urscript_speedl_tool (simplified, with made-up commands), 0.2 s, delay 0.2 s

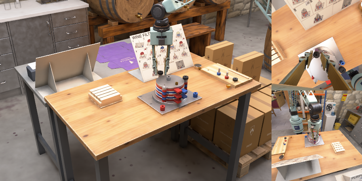R 125 770 1627, 0 100 0, 100 0 -3, 39. Camera 899, -1 48 88, 100 2 0

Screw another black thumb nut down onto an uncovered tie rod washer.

speedl(in_tool([0.001, -0.001, -0.002, 0.01, 0.02, -1.53]), a=5)
rq_move(199)
